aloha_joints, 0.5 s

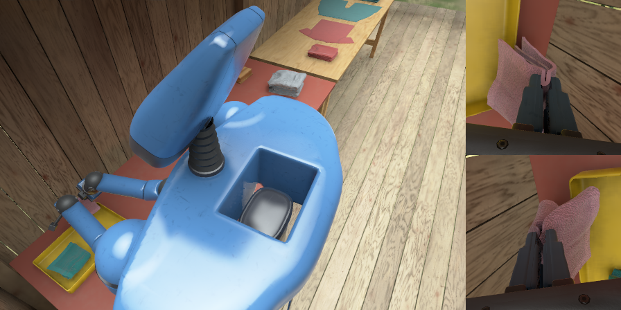R joints -19 39 57 -10 -58 -66, 765 -20 961, 62 5 -78, -78 6 -62, 9. L joints -12 36 61 -1 -59 -81, 769 74 961, 61 -11 -78, 79 -2 62, 9. Torso joints 736. Base. Camera -239 344 2055, 35 -59 -73, -88 -48 -3
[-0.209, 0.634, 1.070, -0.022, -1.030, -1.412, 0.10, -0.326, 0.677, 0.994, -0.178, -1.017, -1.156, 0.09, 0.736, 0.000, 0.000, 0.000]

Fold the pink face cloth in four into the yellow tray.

[-0.197, 0.589, 1.037, -0.021, -0.942, -1.414, 0.06, -0.347, 0.659, 0.913, -0.210, -0.921, -1.106, 0.05, 0.736, 0.000, 0.000, 0.000]
